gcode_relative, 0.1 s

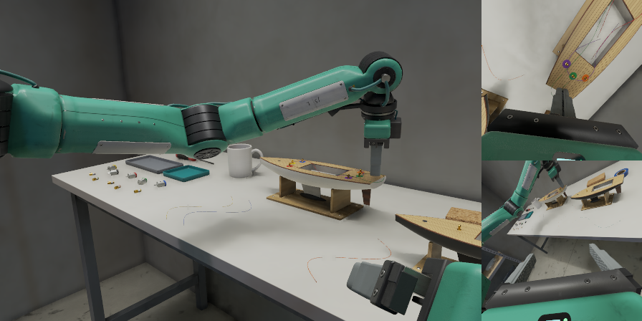R 608 -66 975, -2 90 -43, 89 -18 -42, 110. L 748 494 920, 7 19 -98, 31 93 20, 1. Camera 477 -300 1153, -2 97 -25, 100 1 -4

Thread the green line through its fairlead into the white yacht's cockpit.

T2 G91 G1 X0.0 Y0.0 Z0.0 A0.0 B0.0 C0.0 S4.9
